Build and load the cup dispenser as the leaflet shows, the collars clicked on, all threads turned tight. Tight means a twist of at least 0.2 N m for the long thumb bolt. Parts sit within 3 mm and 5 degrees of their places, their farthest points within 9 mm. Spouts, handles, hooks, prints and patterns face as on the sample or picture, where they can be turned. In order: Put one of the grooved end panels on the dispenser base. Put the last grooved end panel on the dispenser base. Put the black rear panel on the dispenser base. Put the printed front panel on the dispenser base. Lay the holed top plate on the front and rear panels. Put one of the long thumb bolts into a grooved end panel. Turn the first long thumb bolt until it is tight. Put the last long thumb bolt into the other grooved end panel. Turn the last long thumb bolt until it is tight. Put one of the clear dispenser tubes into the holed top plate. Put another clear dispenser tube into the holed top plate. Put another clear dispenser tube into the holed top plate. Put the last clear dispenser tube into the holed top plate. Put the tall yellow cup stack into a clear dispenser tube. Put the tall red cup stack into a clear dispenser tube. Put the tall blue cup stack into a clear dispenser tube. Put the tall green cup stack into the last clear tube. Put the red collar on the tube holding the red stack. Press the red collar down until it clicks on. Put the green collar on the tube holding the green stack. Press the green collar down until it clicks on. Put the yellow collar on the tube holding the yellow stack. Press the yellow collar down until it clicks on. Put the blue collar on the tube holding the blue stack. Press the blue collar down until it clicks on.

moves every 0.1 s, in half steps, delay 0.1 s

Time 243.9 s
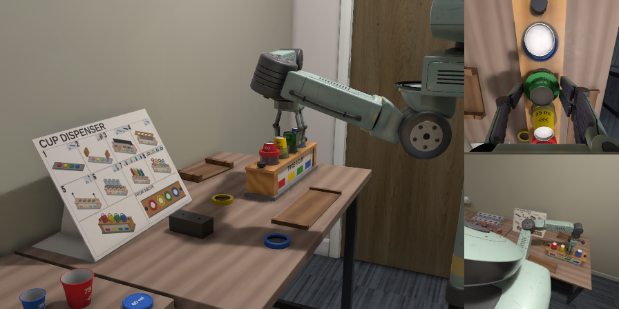C515 R542591639500600500587500450066e524533550

R500480500
hold
hold
R500500500500500500480
R500500500
hold
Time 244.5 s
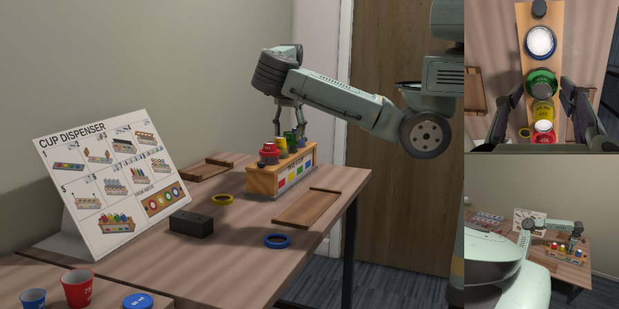C515 R542588639500600500587500450062e525532550

hold
hold
hold
R500502500
R500508500
R500514500
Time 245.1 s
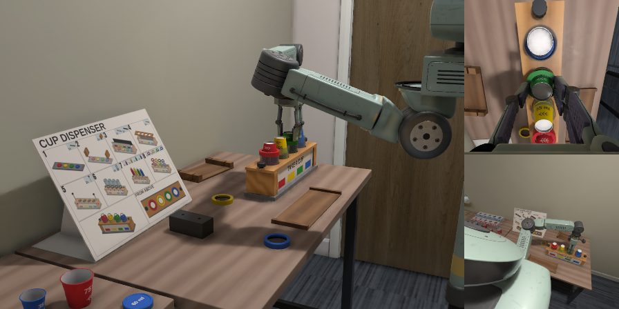C515 R542589639500600500587500450046e525532550

R500518500
R500526500
R500534500
R498538501
hold
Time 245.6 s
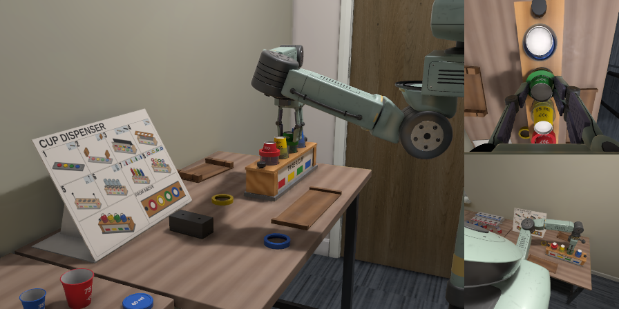C515 R543589638500600501587501450047e524532550

hold
R498522501
R498504501
R498470501
R495436496500500500532
